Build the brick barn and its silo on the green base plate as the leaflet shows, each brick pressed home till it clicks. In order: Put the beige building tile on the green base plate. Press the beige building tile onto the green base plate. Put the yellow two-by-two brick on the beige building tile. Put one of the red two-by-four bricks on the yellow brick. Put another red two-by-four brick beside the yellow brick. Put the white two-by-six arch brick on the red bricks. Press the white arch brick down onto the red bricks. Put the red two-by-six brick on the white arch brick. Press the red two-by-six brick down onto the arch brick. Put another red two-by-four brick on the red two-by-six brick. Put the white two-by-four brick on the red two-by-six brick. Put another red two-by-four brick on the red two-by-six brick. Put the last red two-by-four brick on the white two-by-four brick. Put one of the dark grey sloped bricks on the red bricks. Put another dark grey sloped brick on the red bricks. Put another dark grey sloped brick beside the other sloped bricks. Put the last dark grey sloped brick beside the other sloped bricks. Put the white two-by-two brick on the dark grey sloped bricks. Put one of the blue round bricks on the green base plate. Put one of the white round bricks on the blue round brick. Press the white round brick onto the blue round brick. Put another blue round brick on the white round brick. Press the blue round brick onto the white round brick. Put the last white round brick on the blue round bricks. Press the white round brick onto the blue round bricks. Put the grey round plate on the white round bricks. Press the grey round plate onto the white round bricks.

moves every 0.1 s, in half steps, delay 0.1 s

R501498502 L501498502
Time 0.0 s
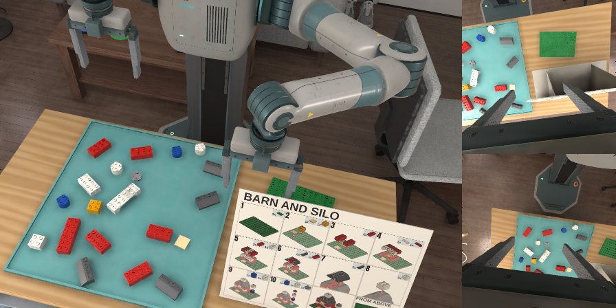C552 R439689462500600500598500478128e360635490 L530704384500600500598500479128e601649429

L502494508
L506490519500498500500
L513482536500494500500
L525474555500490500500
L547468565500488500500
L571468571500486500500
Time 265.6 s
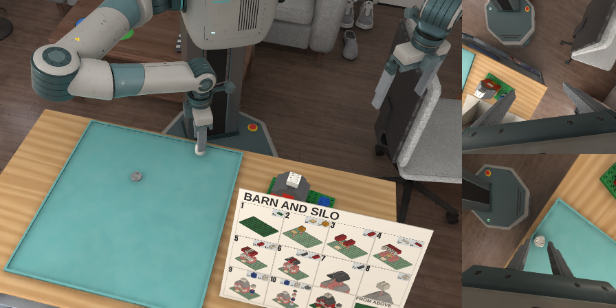C552 R495755459500600500523500403046e417667434 L625697454500600500592500540128e668648525

hold
R501500502
hold
hold
R500498500
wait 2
R498512501
R498524501
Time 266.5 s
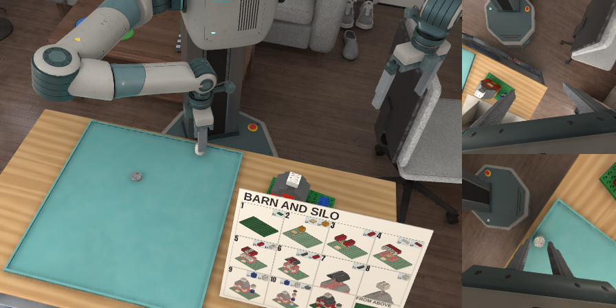C552 R496755458500600500523500403046e417667434 L625697454500600500592500540128e668648525

R498534501
R498532501
R498526501
R499518503
R499510503
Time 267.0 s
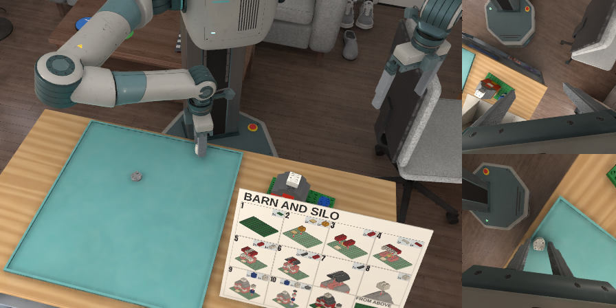C552 R496761458500600500523500403046e418671433 L625697454500600500592500540128e668648525

hold
hold
R498500501500500500460
R498500501500500500460
R498500501500500500470
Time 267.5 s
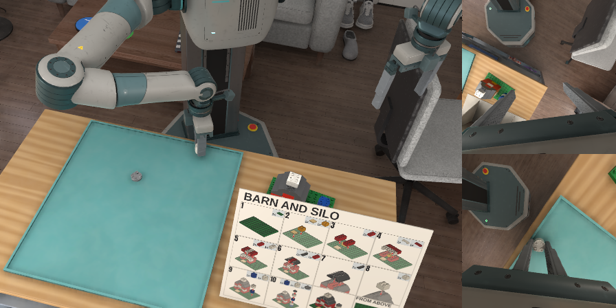C552 R496762458500600500523500403030e418672433 L625697454500600500592500540128e668648525

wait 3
R499486503
R501470502
R507442496e501456502
R518418490500504500500e507438501
R540404478500508500500e525430496
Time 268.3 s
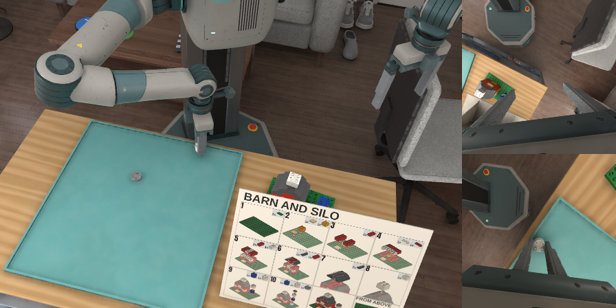C552 R496758458500600500523500403030e418669433 L625697454500600500592500540128e668648525

R562404464500514500500e550432491
R585416451500518500500e574444485
R598428442500520500500e582452483
R605440438500522500500
R609448436500522500500
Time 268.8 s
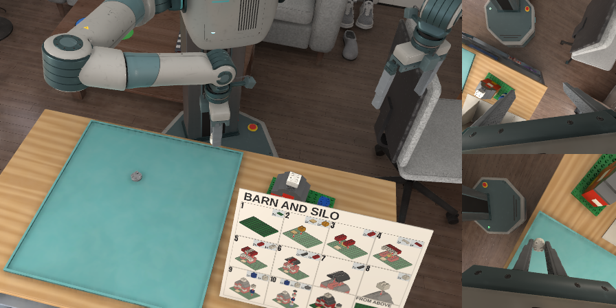C552 R509740450500600500514500401030e428656432 L625697454500600500592500540128e668648525

R610456435499524498500
R614460433499524498500
R614462433499524498500
R613464431497522499500
R611464432497522499500e608484502
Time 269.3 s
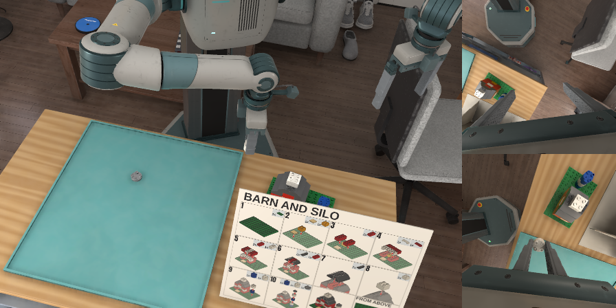C552 R533731437499600501497501400030e449652429 L625697454500600500592500540128e668648525

R611464432496522497500e610488506
R611466432496524497500
R613470431496524497500
R615480431497524499500
R613494431497522499500
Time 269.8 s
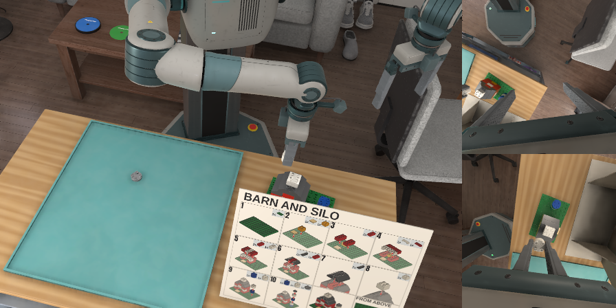C552 R557724423500600501480501402030e472649430 L625697454500600500592500540128e668648525

R608522434497522499500
R595550441497520499500
R573578454496516497500
R548594467496510497500
R524590482
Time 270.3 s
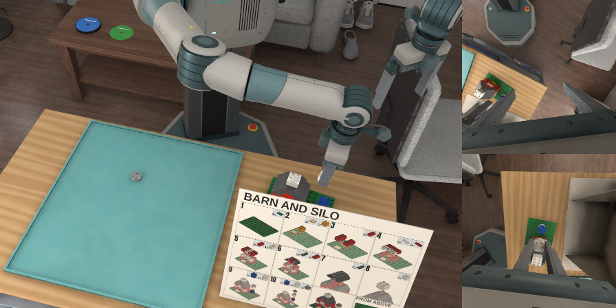C552 R579729410499600502466501406030e498657436 L625697454500600500592500540128e668648525

R509576491497502499500
R501552497
R498534501
hold
R496508502
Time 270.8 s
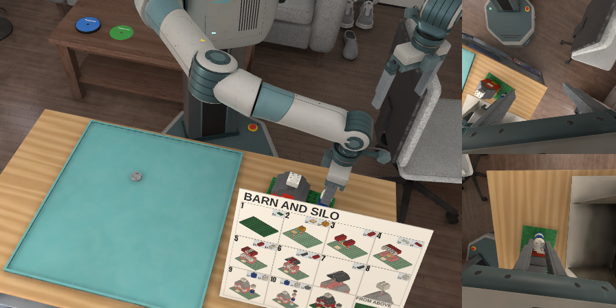C552 R583744407500600500464500407030e503667437 L625697454500600500592500540128e668648525

hold
hold
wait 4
R496496502
R495496503
hold
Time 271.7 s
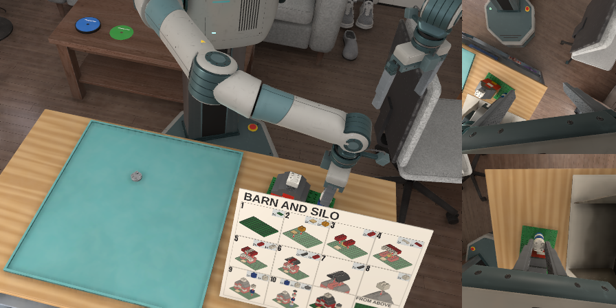C552 R583745407500600500464500407030e503667437 L625697454500600500592500540128e668648525

hold
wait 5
R499502503
R498506501
R498512501
R498512501
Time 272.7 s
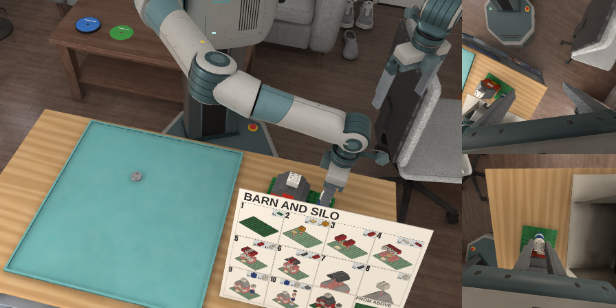C552 R583746407500600500464500407030e503667437 L625697454500600500592500540128e668648525

R496510502
hold
hold
R496502502500500500510
hold
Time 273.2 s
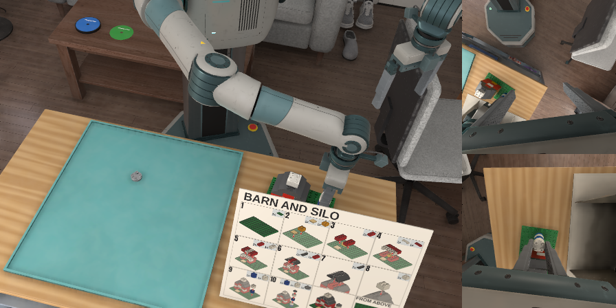C552 R583747407500600500464500407030e503668437 L625697454500600500592500540128e668648525

hold
hold
R498492501
R498474501
R498456501
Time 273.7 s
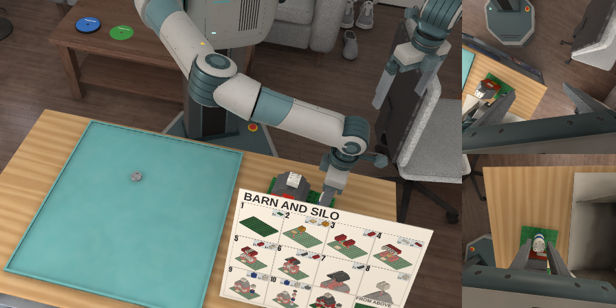C552 R582748407500600500464500407040e503669437 L625697454500600500592500540128e668648525

R497460504
R497474504
R497490504
hold
hold
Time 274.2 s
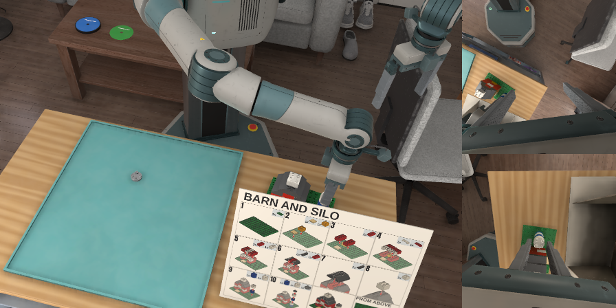C552 R583742407500600500464500407040e502665437 L625697454500600500592500540128e668648525

R496498502500500500469
hold
hold
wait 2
R498504501
R496512502
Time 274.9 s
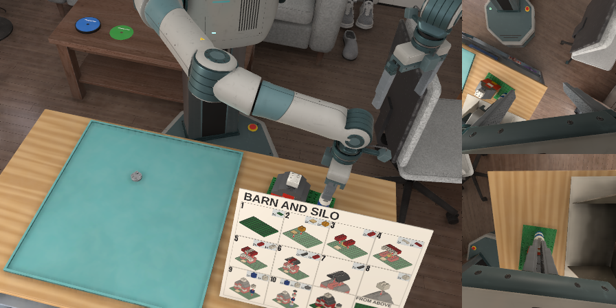C552 R583742407500600500464500407008e503665437 L625697454500600500592500540128e668648525

R497520504
R496524502
R496524502
hold
hold
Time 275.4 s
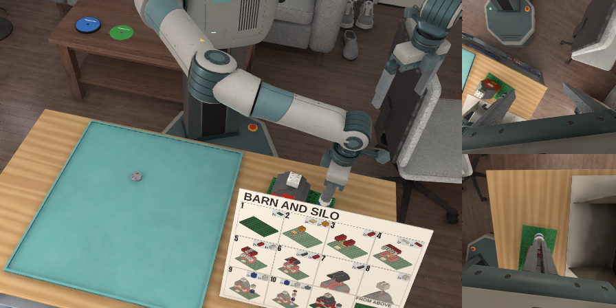C552 R583744407500600500463500407008e503667437 L625697455500600500592500540128e668648525

R496506502
R496490502
R491456505
R481420508500502500537
R453398519500504500500
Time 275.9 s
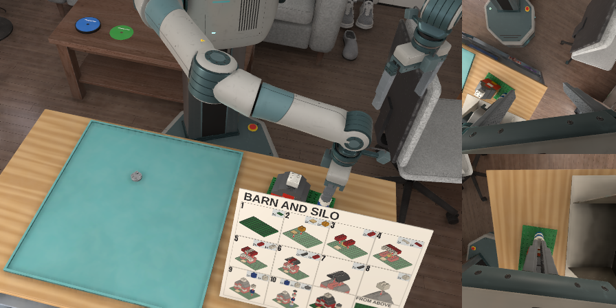C552 R582743407500600500464500407008e502666437 L625697454500600500592500540128e668648525

R425402530500506500500
R396428534500508500500e390436474
R378456539500510500500
R367482541503512501500
R362500543503514501500
